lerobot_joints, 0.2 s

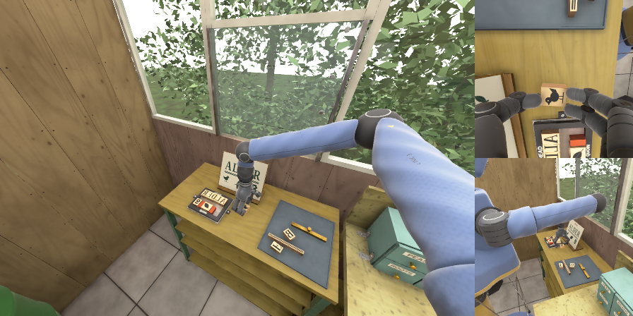R joints 94 16 -112 102 -70 -1 24, 689 31 935, -1 -1 -100, -88 48 0, 38, tips 0 -31 159, 15 29 160, -15 29 160. Torso joints 822. Camera 146 6 1654, 81 10 -58, 12 -99 0
{"j1.pos": 93.7, "j2.pos": 16.0, "j3.pos": -111.6, "j4.pos": 102.4, "j5.pos": -69.8, "j6.pos": -0.9, "j7.pos": 24.1, "grip.pos": 25, "thumb_x.pos": 0.0, "thumb_y.pos": -31.5, "thumb_z.pos": 158.9, "index_x.pos": 15.2, "index_y.pos": 28.7, "index_z.pos": 160.1, "middle_x.pos": -15.2, "middle_y.pos": 28.6, "middle_z.pos": 160.4, "t1.pos": 821.8}

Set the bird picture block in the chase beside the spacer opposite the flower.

{"j1.pos": 93.2, "j2.pos": 10.0, "j3.pos": -110.7, "j4.pos": 98.6, "j5.pos": -70.2, "j6.pos": -0.3, "j7.pos": 23.6, "grip.pos": 15, "thumb_x.pos": 0.0, "thumb_y.pos": -26.5, "thumb_z.pos": 156.9, "index_x.pos": 15.2, "index_y.pos": 25.7, "index_z.pos": 159.0, "middle_x.pos": -15.2, "middle_y.pos": 25.3, "middle_z.pos": 159.4, "t1.pos": 818.6}
